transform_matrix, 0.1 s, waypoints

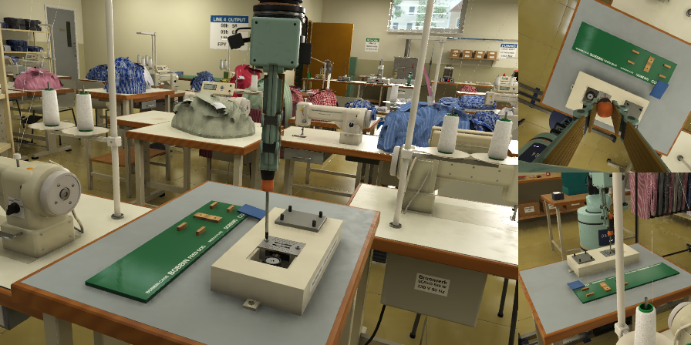R 636 -217 231, 0 0 -100, 27 -96 0, 32. Base. Camera 377 505 417, 35 -90 -28, -93 -38 5
matrix: 0.963 0.271 -0.002 0.636 0.271 -0.963 -0.002 -0.217 -0.003 0.001 -1.000 0.231; gripper: 0.032
base: 0.000 0.000 0.000

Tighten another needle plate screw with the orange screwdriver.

matrix: 0.711 0.703 -0.001 0.634 0.703 -0.711 -0.002 -0.216 -0.003 0.001 -1.000 0.230; gripper: 0.000
